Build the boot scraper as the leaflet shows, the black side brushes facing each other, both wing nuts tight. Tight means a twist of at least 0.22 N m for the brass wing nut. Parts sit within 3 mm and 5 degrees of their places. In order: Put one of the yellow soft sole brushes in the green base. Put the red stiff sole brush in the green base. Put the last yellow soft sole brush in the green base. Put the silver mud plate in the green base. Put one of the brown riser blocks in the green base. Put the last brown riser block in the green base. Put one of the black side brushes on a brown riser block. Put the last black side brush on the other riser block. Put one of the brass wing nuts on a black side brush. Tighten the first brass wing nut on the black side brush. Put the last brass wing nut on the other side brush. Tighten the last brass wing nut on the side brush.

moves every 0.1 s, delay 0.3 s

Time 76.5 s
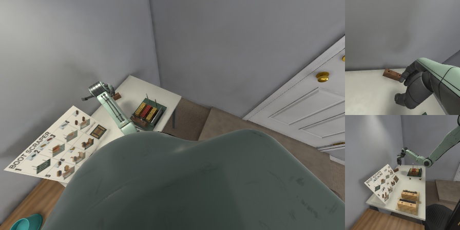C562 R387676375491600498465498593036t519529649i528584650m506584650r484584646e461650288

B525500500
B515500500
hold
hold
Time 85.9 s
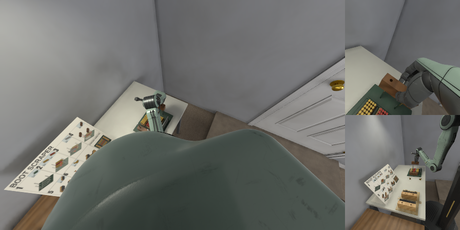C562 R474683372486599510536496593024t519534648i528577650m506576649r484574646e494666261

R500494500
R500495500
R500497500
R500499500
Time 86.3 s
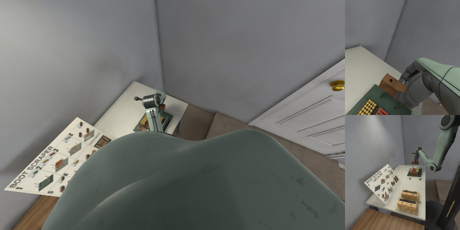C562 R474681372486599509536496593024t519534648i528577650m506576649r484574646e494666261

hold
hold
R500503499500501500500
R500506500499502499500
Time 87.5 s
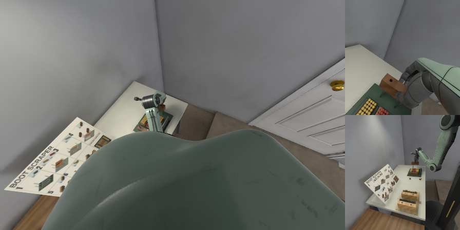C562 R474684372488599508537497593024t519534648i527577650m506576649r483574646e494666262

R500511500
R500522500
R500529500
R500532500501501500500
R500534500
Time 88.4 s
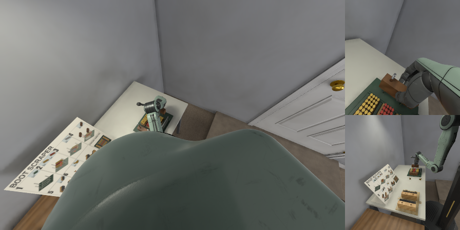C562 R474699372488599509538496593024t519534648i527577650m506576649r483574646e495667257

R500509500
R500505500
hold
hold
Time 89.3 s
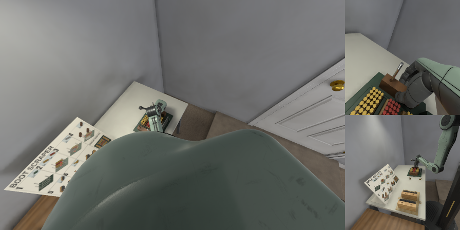C562 R474709372487599509538497593025t519533649i528577650m505576650r483574646e496667255

Ri500501500r500502500
Rt500496500i500505500m500505500r500505500
Rt500497499m500505500r500508500
Rr500507500
R500499500t501500500
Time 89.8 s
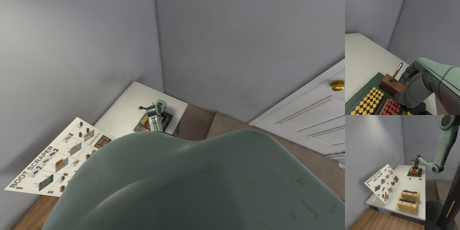C562 R474709372487599509538497593029t519530649i528579650m505578650r483575646e496667255

R500488500t500501501
R500475500i500499500
R500462500t500501500r501500500
R500453500
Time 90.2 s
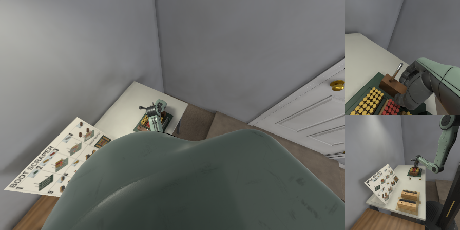C562 R474709372487599509538497593036t519528648i528584650m505583650r483583646e496667255

R499450500
R498452499500499499500t500499500i500501500m500501500r500501500
R496460497500497499500t500495500i500505500m500505500r500504500
R493470496500496500500t500492500i500508500m500508500r500508500
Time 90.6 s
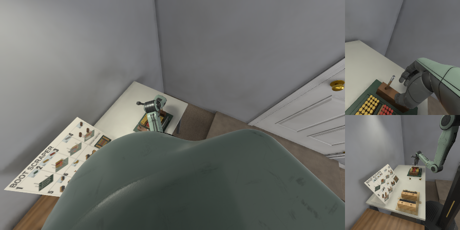C562 R474692372487599510538496592035t520529649i528583650m505583650r484584646e495666258

R493481496500497500500t500490500i500510500m500510500r500510500
R494489497500497500500t500489500i500511500m500511500r500511500
R497496498t500491500i500509500m500509500r500509500
Rt500494500
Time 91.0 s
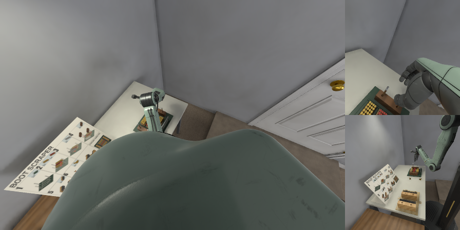C562 R472674371487599510535495594044t519525649i528588650m505588650r484588646e493665264

R500501500
hold
R498500500
R492493496501497500500
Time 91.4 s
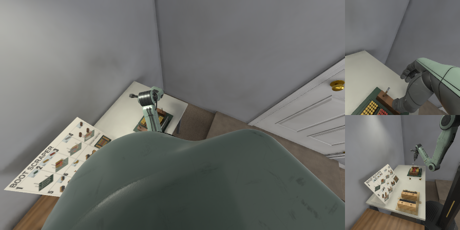C562 R471671370487599510532495595067t519513649i528599650m505599650r484600646e492665265

R484487491503492500500
R475486485504487500500
R468488480504484500500
R465494479505483499500
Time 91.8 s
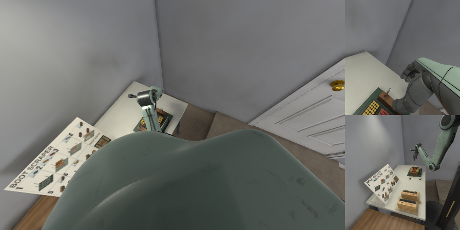C562 R468668369486599511529494596068t519512649i528600650m505600650r484601646e492665265

R464499479505483499500
R464503479505483500500
R465506479505482500500
R465508478505482499500
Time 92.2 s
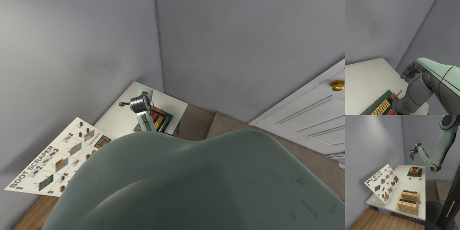C562 R454664360485598514505486599068t519512649i528600650m505600650r484601646e492666260

R465508477505483499500
R467508477505483499500
R467508477504482499500
R468509476504482499500
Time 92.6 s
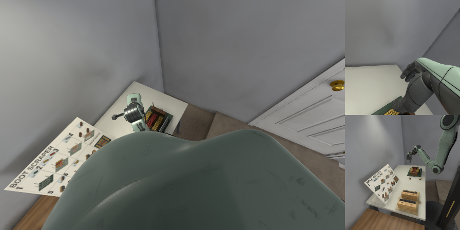C562 R438666350483597518478478595068t519512649i528600650m505600650r484601646e495667252

R469509475504482500500
R471509474504482499500
R472509474504482499500
R472508473503482499500
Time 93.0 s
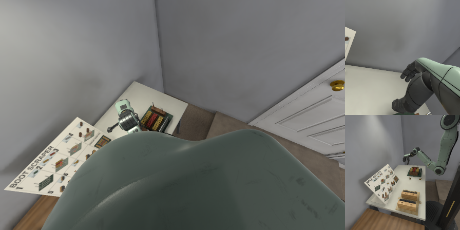C562 R423669340480596520453473584068t519512649i528600650m505600650r484601646e498667247

R473509472503482498500
R475509472503482499500
R476509471502482499500
R477508470502482499500
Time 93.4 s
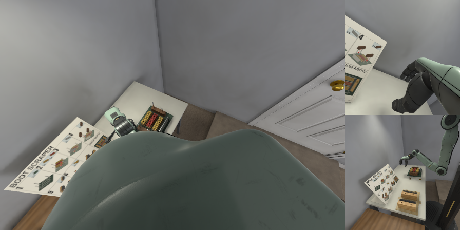C562 R411672327478595520431470566068t519512649i528600650m505600650r484601646e500667244

R478508469502482499500
R480509469502482499500
R481509468501482498500
R482508466501482498500
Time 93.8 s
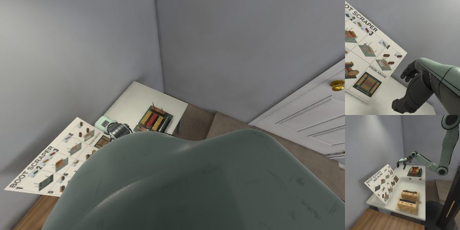C562 R400675314475595518415469543068t519512649i528600650m505600650r484601646e501667243

R484508465502482498500
R486508464502482498500
R488508464501482497500
R490508462501482497500
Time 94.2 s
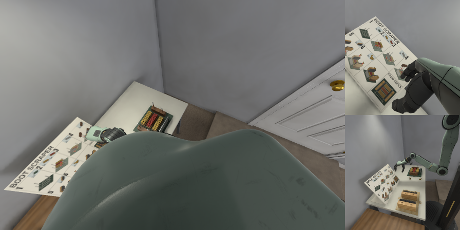C562 R392678299474595515406471518068t519512649i528600650m505600650r484601646e501667244

R492509461501482497500
R494509460501482496500
R495508459501482496500
R497508457500482495500
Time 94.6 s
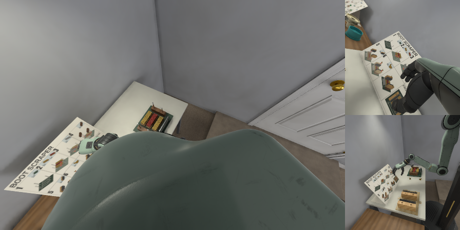C562 R388681282474596511404475490068t519512649i528600650m505600650r484601646e501667245

R499508456500482495500
R501508456500483495500
R503508455500483494500
R504507454499482494500
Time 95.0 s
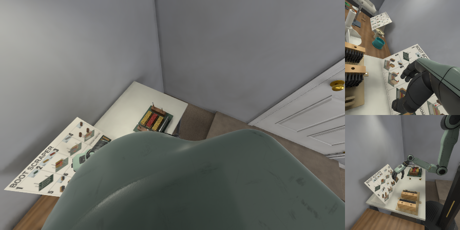C562 R386684263479597507409483464068t519512649i528600650m505600650r484601646e499667246

R505507453499482494500
R506508453499483494500
R506508453498483494500
R506508453498482494500
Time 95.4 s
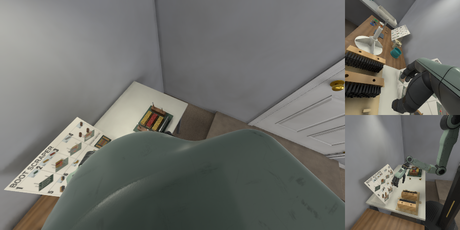C562 R388687242485599503420490440068t519512649i528600650m505600650r484601646e496667247

R506509453498482494500
R506509455497483495500
R506509458497485496500
R505509465497487496500
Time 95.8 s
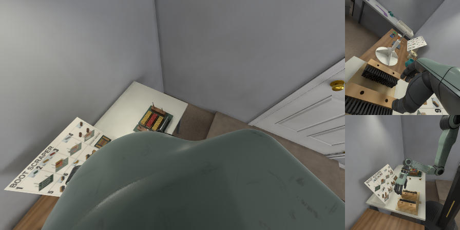C562 R392690221494600500439496421068t519512649i528600650m505600650r484601646e491667247

R503509473497490497500
R502510485498495498500
R501510495499498499500
R500507500
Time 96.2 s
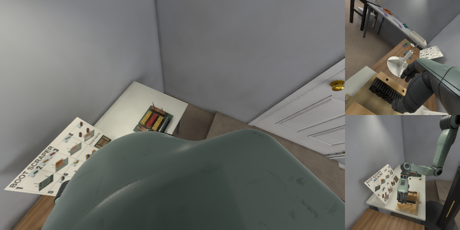C562 R395694204500600497457497410068t519512649i528600650m505600650r484601646e484666245

hold
hold
R499511501
R499521501
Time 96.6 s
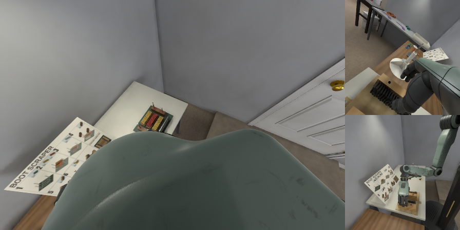C562 R395697201502600496460497408068t519512649i528600650m505600650r484601646e483666245

R500523501
R500520501t500503500i500499500m500498500r500498500
R500515501t500507500i500496500m500495500r500495500
R500511501t500506500m500495500
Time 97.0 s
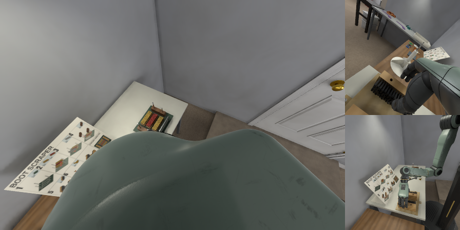C562 R395703201502600496460497408068t519512649i528600650m505600650r484601646e484666245

R500506500t500505500i500495500m500495500r500495500
Rt500503500i500495500m500495500r500495500
Rt500499500i500494500m500495500r500495500
Ri500494500m500495500r500494500
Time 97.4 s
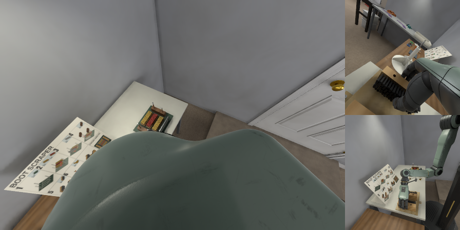C562 R395708202502600496460497408059t519518649i528596650m505595650r484596646e485666245

Ri500499500m500495500r500494500
Rt500501500i500498500m499500500r500494500
Rt501515498i499492498m500498499
Rt502529495i499484497m500494498r500496499
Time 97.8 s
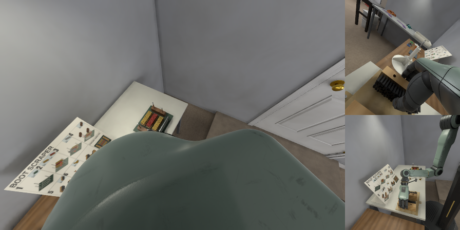C562 R395708201502600496460497408054t519517649i528591650m505590650r484590646e485666245

Rt503538491i499480495m501490497r500494498
hold
R500501500t502537490i500478495m500489497
hold
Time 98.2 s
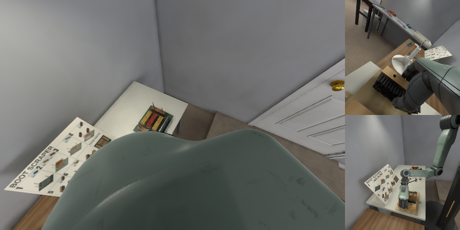C562 R395708201502600496460497408050t520519649i527589650m505588650r484587646e486666245

R500500500
R500493500
R500485500
R500479500
R500476501499501500500
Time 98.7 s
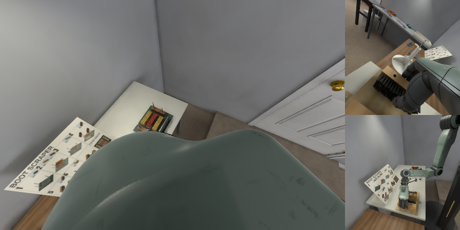C562 R395708201502600496460497408050t520520649i527589650m505588649r484586646e485666245

R501474505500503500500
R501473510500505499500
R502476517500508499500
R503481523500511500500
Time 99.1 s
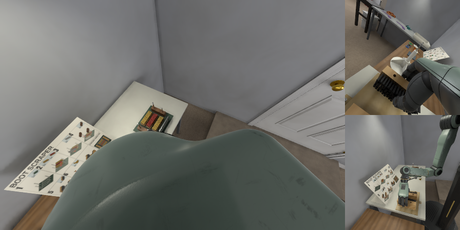C562 R395700202502600495459496409050t520520649i527589650m505588649r484586645e484666245

R504487522501510500500
R503491517501508499500
R502495511500506499500t500537491
R501498507
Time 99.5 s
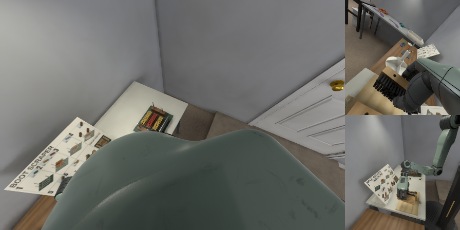C562 R396690207501600495451497413050t520520649i527589650m505588649r484586645e486666246

R500500503501501500500
hold
R500500500
hold
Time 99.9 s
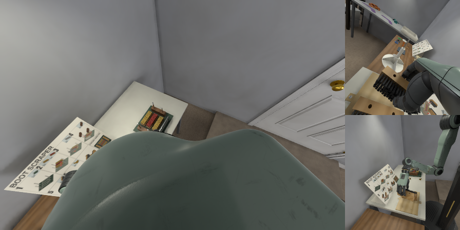C562 R397686214502600495441497419050t520519649i527589650m505588649r484586645e488667246

R500500501500501500500
R502497509500504500500
R503494518500508500500
R505492528500513499500
R506490535501517499500
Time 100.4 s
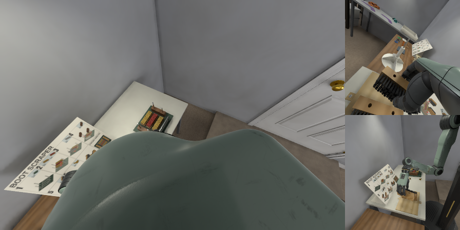C562 R397686215501600496440498420050t520519649i527588650m505588649r484586645e488667246

R506491538501518500500
R506492539501519499500
R506493539501519499500
R506493538501518499500
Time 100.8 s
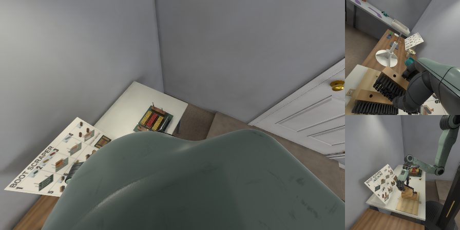C562 R398682227501600496426498433050t520519649i527588650m505588649r484586645e492667247

R507493538502518499500
R508493538502518499500
R508494538501519500500
R508494538501519500500
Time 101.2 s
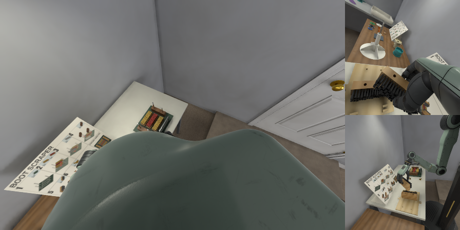C562 R401679244501600496410499456050t520519649i527588650m505588649r484586645e497667247

R509493537502518499500t500537490
R509494537502518499500
R509494537501519500500
R511494537501519500500
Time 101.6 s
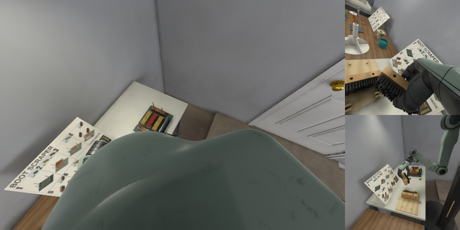C562 R404675261500600496401499484050t520519649i527588650m505588649r484586645e500667246

R512494537501518499500
R511494537501518499500
R511494537502519499500
R513495537502519499500
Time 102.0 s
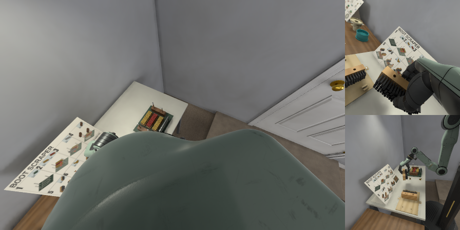C562 R408673275499600497400499509050t519519649i527588650m505588649r484586645e500667245

R514495536501518500500
R514495535501518500500
R515495535501519499500
R516496535501519499500
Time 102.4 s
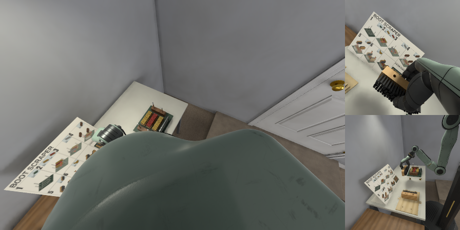C562 R413670294499600498408500540050t519519649i527588650m505588649r484586645e498667247

R517497535501518500500
R519497534501518500500
R520498533501519500500
R521499532501519499500
